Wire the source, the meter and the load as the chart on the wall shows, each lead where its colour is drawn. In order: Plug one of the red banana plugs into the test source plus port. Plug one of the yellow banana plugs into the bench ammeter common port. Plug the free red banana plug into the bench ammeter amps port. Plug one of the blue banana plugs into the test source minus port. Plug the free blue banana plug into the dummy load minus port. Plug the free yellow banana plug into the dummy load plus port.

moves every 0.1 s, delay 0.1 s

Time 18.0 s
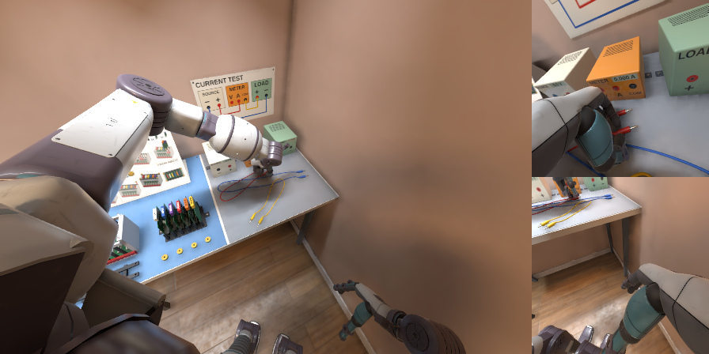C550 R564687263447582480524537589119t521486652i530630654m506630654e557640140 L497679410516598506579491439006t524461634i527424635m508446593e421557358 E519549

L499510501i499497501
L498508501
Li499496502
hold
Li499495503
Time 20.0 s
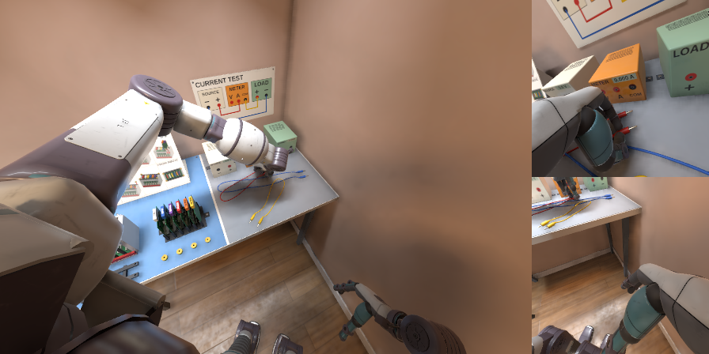C550 R564687262447582480524537589119t521486652i530630654m506630654e557640140 L497679410509599512579500439000t525459633i528433636m509447588e427557358 E519549

L494474494499497499500m500500496
L488470487497492496500e478480497
L481471483494484493500m500500496
L477477480492477489500
L474487478491473486500m500499497
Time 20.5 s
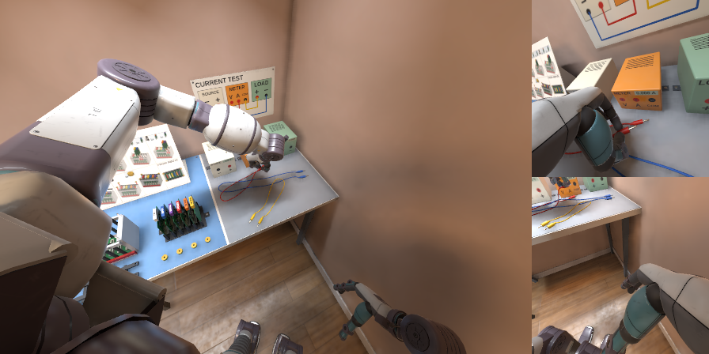C550 R564687263447582480524537590119t521486652i530630654m506630654e557640140 L491664404516598509588490453000t525458633i528433636m509446582e417549357 E519549

L472492476492471485500
L471496475493471484500
L471500475495471483500m500499499
L471505476497471483500e451506473
L472508478499471483500e453506471
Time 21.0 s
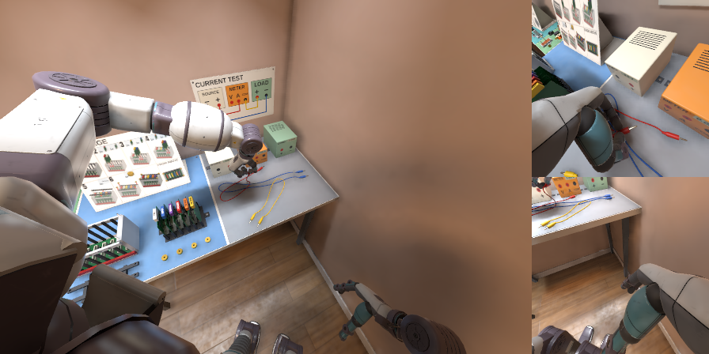C550 R564687263447582480525537590119t521486652i530630654m506630654e557640140 L477660391539591514591460505000t525458633i528433636m509445579e392551347 E519549

L476510481501473484500
L480512485502475486500
L485512492503480488500
L488514497502487492500
L492513500501493496500
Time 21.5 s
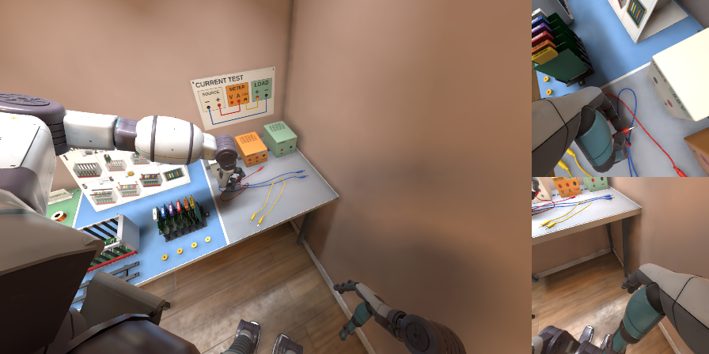C550 R564687263447582480525537590119t521486652i530630654m506630654e557640140 L468665385550579536569439538000t525458633i528433636m509444579e372555333 E519549

hold
hold
L500500500500500500500
hold
L497499504497501498500
L492495513491502496500
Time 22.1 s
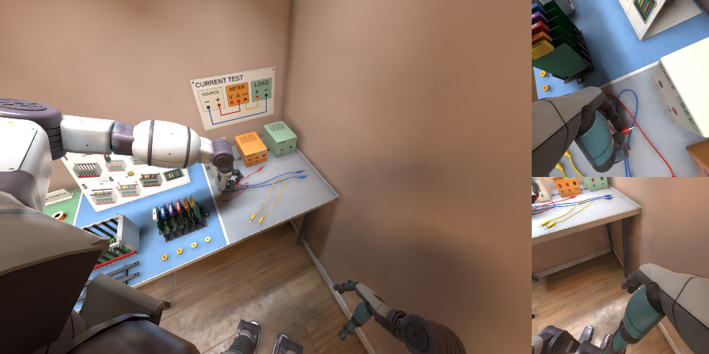C550 R564687263447582480524537589119t521486652i530630654m506630654e557640140 L465668385550577540564436542000t525458633i528433636m509444579e370557331 E519549

L487492522487503494500
L485492526486504493500
L486493526487503494500
L487494524489503495500e508498508
L490496520493502497500
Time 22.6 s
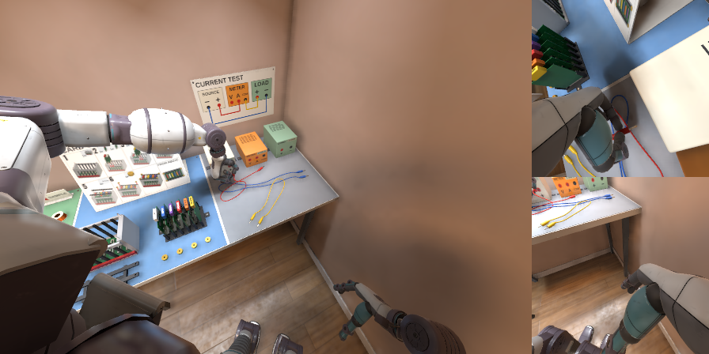C550 R564687263447582480525537589119t521486652i530630654m506630654e557640140 L460664395560577521560440552000t525458633i528433636m509444579e370555331 E519549

L493498514497501499500
L496498509499500499500
L497500507
L498502505
L499503503
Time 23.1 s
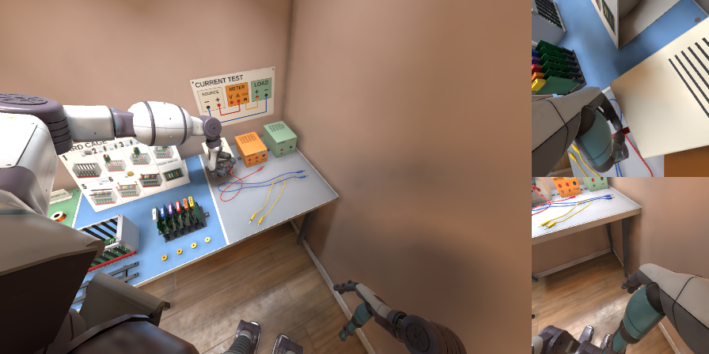C550 R564687262447582480525537590119t521486652i530630654m506630654e557640140 L456663402563576514559441555000t525458633i528433636m509444579e372555333 E519549

L500504501
L500505500
L500506500504499503500
L501506500512498506500
L502505499517497508500
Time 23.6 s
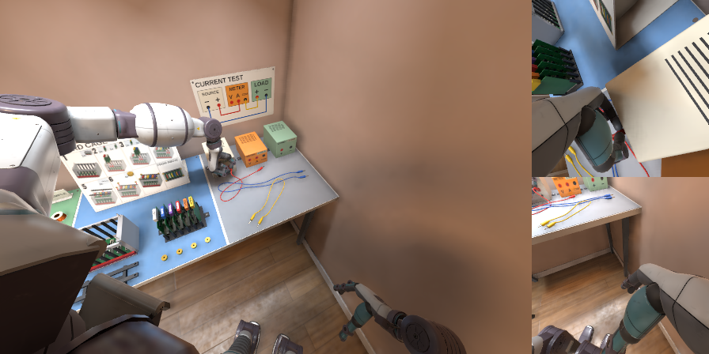C550 R564687262447582480524537589119t521486652i530630654m506630654e557640140 L456665403562577516560441554000t524458633i527433636m509444579e373556334 E519549

L501505500519496509500
L501504501515496507500
L500502501508498503500
hold
hold
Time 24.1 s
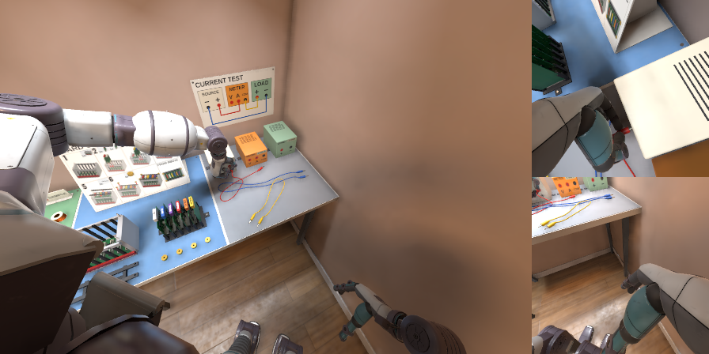C550 R564687262447582480524537589119t521486652i530630654m506630654e557640140 L456668404551577539565436541000t524458633i527433636m509444579e371555332 E519549

L500500500
hold
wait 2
Lt501491496i502509495
L500501501t502484492i503515490m500500502
L499501503t503476487i505522484m500500501
